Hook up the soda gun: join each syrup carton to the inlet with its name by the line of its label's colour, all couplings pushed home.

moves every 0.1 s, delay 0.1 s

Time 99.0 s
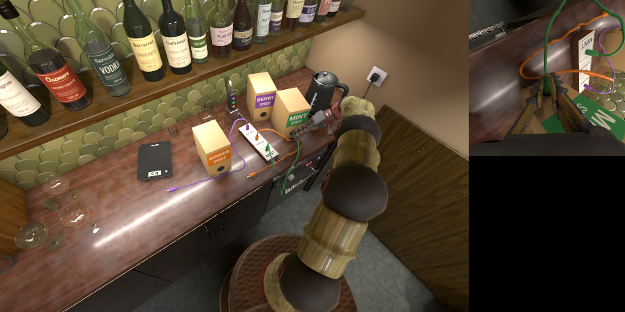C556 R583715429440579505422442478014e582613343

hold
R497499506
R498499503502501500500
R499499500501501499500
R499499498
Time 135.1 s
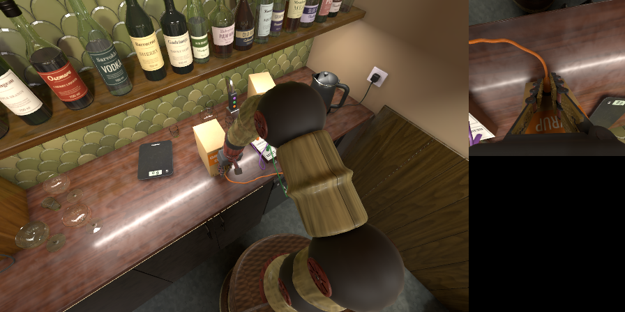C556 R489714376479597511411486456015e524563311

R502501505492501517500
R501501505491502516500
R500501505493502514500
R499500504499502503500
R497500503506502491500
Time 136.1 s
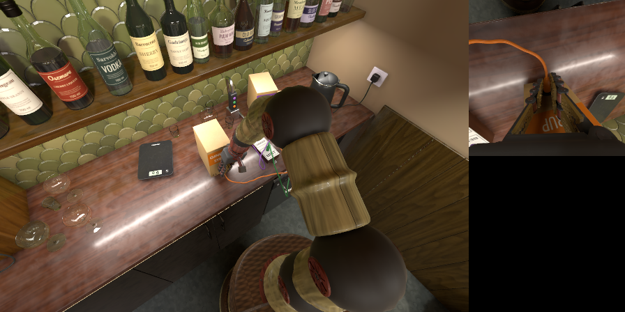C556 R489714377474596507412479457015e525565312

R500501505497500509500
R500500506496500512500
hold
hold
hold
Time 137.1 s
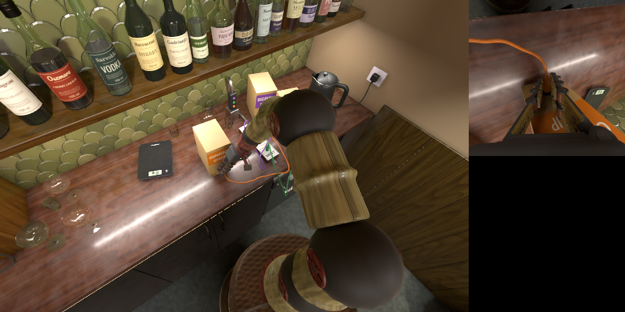C556 R489715377454589496420457458015e531572317

R496500506506502490500
R495500505511502483500
R495500505511501483500
R496500506507501490500
hold
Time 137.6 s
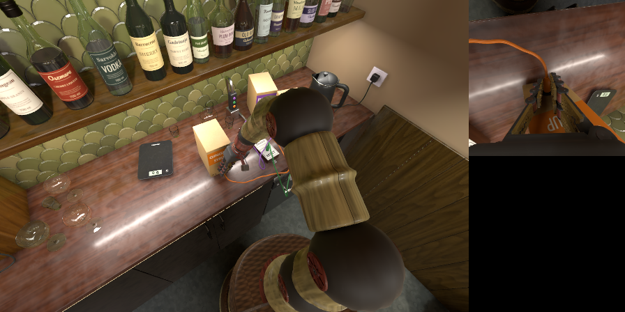C556 R489714378466594503415471457015e527568315

R498500507502500501500
hold
hold
R499500505
R500500503
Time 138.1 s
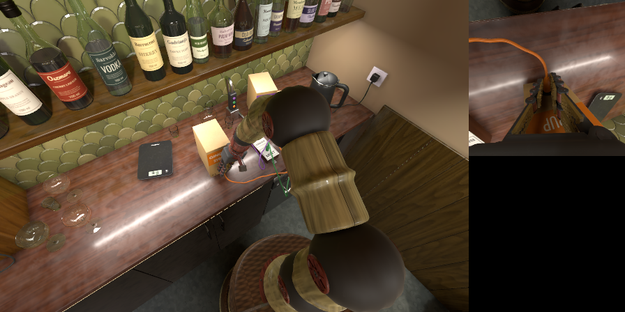C556 R489714377469595504414474456015e526567314

R501500500
R502500499
R502500498
hold
hold
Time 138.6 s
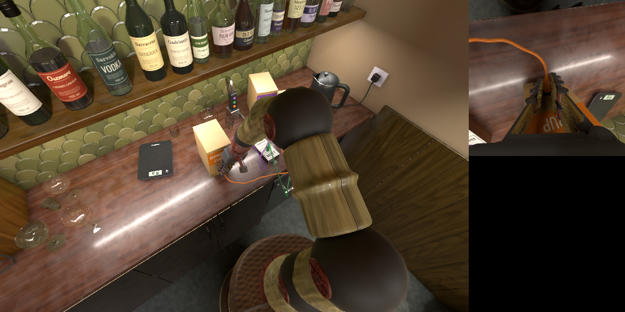C556 R489714376469595505414474456015e527566311

R502500499500501500518
hold
hold
hold
R502498498500500500500
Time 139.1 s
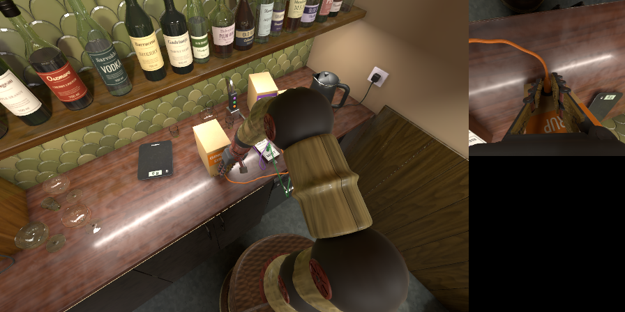C556 R490715375469595505414474456026e527566310

hold
R502496499
R503493499
R505487499
R507480498
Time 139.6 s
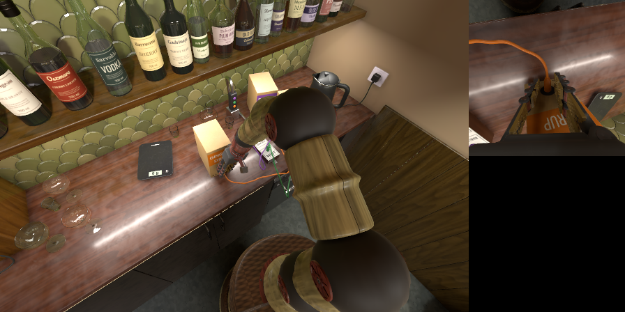C556 R490713375469595505414474456033e528566310

R509474497501500500503
R510471495502501499500
R512468490503502497511
R514464485505504496500
R515458481508506495520
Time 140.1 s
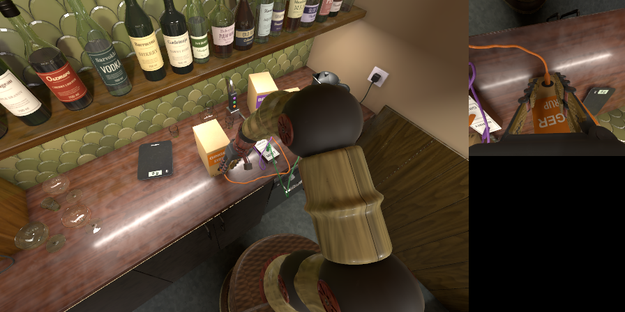C556 R495700372471595509412478457039e531557300

R516456477509507494500
R515454477510507493515
R515456478510507493500
R513461482509506494512
R512468485507505496500
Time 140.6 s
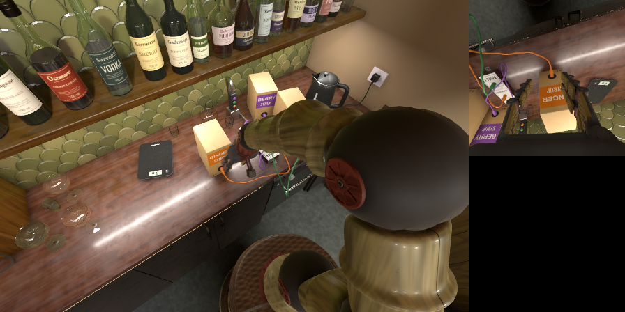C556 R502679362483594529406494466067e536543274

R509476489505504497504
R507484492503503498500
R504491495
hold
hold
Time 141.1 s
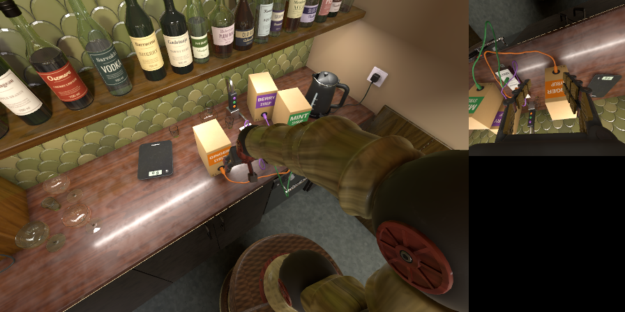C556 R505670358488593536405500470073e541539260

R501498500
hold
hold
hold
hold
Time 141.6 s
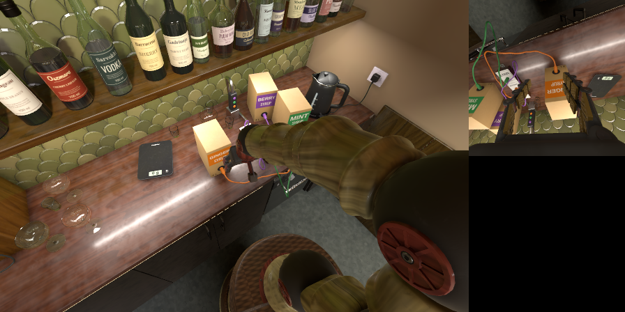C556 R505670358489593536405500470073e541539259

hold
hold
hold
hold
hold
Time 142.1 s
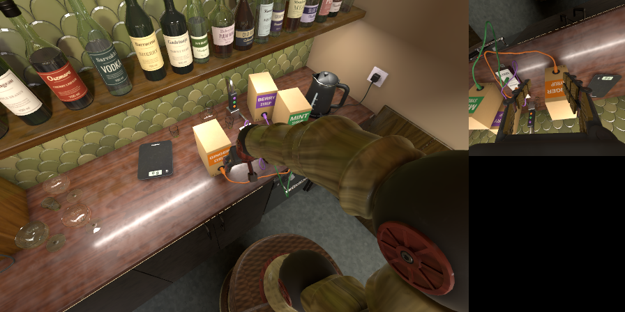C556 R505670358489593536405500470073e541539259

hold
hold
hold
hold
hold
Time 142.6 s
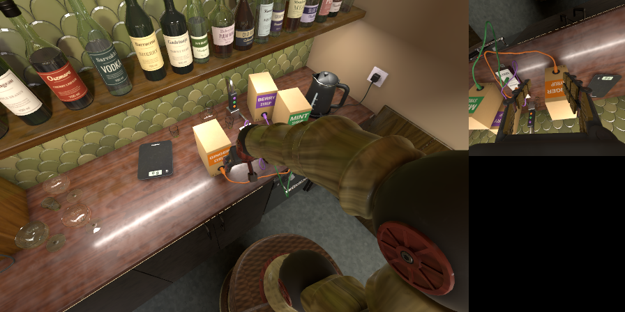C556 R505670358489593536405500470073e541539259

done
